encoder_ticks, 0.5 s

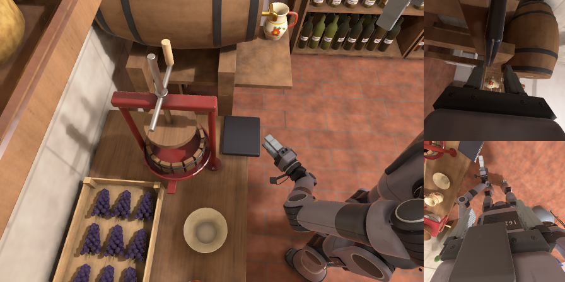R joints 156 -3 -117 60 -21 104 -124, 341 7 643, 0 0 -100, 0 -100 0, 94. L joints 33 10 -106 55 118 76 -132, 475 92 25, 100 -8 0, 0 0 100, 44. Torso joints 436. Camera 215 577 987, 37 -29 -88, -65 -76 -2
3820,2011,713,2734,1814,3233,632,94,2419,2167,837,2674,3395,2915,542,44,436

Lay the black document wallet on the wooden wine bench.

3820,2010,714,2733,1814,3234,632,94,2473,2159,843,2633,3429,2857,560,44,435
